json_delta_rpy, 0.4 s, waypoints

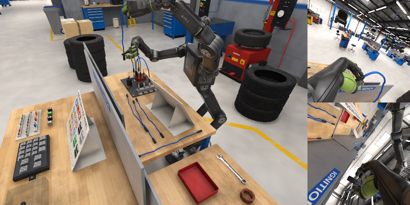R 586 16 1282, 81 58 -10, -58 81 -7, 30, tips 14 24 124, 24 69 125, 6 69 125, -10 40 66, -22 39 60. L 546 215 1581, 40 -81 -44, -92 -38 -12, 10, tips 15 -34 124, 24 -58 125, 6 -59 125, -10 -43 56, -22 -42 51. Base. Camera 560 1175 1708, -12 -80 -59, -99 15 0

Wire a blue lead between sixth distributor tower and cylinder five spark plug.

{"right": {"position": {"x": 7.4, "y": 5.5, "z": -1.0}, "rotation": {"roll": 0.0, "pitch": 0.0, "yaw": -0.1}, "thumb": {"thumb_x": 0.2, "thumb_y": -0.1, "thumb_z": 0.0}, "index": {"index_x": 0.0, "index_y": 0.1, "index_z": 0.0}, "middle": {"middle_x": 0.0, "middle_y": 0.1, "middle_z": 0.0}, "ring": {"ring_x": 0.0, "ring_y": 0.1, "ring_z": -0.6}, "little": {"little_x": 0.2, "little_y": -0.1, "little_z": 0.0}}, "left": {"position": {"x": 0.1, "y": -0.1, "z": 0.1}, "grip": 0.00, "thumb": {"thumb_x": 2.2, "thumb_y": -19.2, "thumb_z": -6.5}, "index": {"index_x": -1.6, "index_y": 9.8, "index_z": -3.1}, "middle": {"middle_x": -0.4, "middle_y": 9.2, "middle_z": -3.9}, "ring": {"ring_x": -0.1, "ring_y": -0.2, "ring_z": -0.1}, "little": {"little_x": 0.4, "little_y": 0.0, "little_z": -0.1}}}
